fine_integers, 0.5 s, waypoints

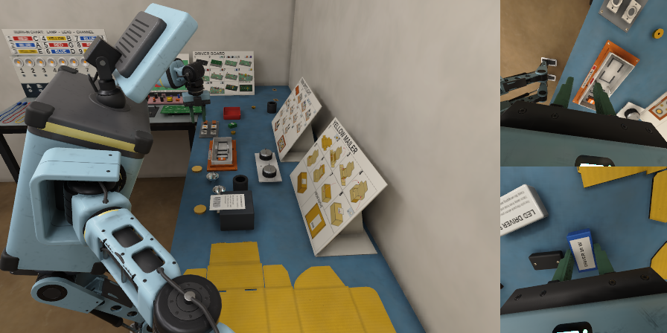R 393 -796 20, 0 0 -100, 28 96 0, 37. L 389 400 167, 1 0 -100, 100 -1 1, 38. Base. Camera 226 -803 700, 27 79 -55, 95 -32 1
39332,-79628,2036,-4445,-31057,68,3697,38919,39988,16708,22271,22066,140,3781,0,0,0

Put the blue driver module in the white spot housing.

39014,-77414,8036,-4433,-31060,80,2710,38863,40026,16725,22243,22035,137,3781,-6,6,-1
